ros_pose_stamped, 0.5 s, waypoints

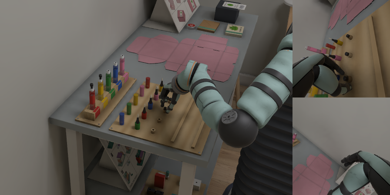R 419 -157 423, 0 0 -100, 100 0 0, 81, tips 13 -10 103, 18 89 104, 3 90 105. L 419 246 20, 15 21 -97, -82 58 0, 13, tips 12 -21 104, 13 -58 105, 5 -36 62. Base. Camera -19 1213 765, 39 -73 -56, -87 -50 5
right_pose: {position: {x: 0.4190, y: -0.1567, z: 0.4233}, orientation: {x: -0.707, y: -0.708, z: 0.000, w: 0.000}}
right_gripper: {position: 0.0806}
right_thumb: {thumb_x: 0.0126, thumb_y: -0.0103, thumb_z: 0.1033}
right_index: {index_x: 0.0178, index_y: 0.0890, index_z: 0.1043}
right_middle: {middle_x: 0.0034, middle_y: 0.0896, middle_z: 0.1053}
left_pose: {position: {x: 0.4194, y: 0.2462, z: 0.0203}, orientation: {x: -0.455, y: 0.881, z: 0.060, w: 0.115}}
left_gripper: {position: 0.0134}
left_thumb: {thumb_x: 0.0123, thumb_y: -0.0213, thumb_z: 0.1044}
left_index: {index_x: 0.0127, index_y: -0.0582, index_z: 0.1052}
left_middle: {middle_x: 0.0052, middle_y: -0.0365, middle_z: 0.0624}
base: {forward: 0.0000, left: 0.0000, turn_left: 0.000}

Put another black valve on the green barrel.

right_pose: {position: {x: 0.4190, y: -0.1559, z: 0.4234}, orientation: {x: -0.707, y: -0.707, z: 0.000, w: 0.001}}
left_pose: {position: {x: 0.4193, y: 0.2463, z: 0.0204}, orientation: {x: -0.454, y: 0.881, z: 0.061, w: 0.116}}
left_gripper: {position: 0.0031}
left_thumb: {thumb_x: 0.0124, thumb_y: -0.0285, thumb_z: 0.1044}
left_index: {index_x: 0.0128, index_y: -0.0500, index_z: 0.1053}
left_middle: {middle_x: 0.0051, middle_y: -0.0367, middle_z: 0.0620}
base: {forward: -0.0001, left: -0.0001, turn_left: 0.000}
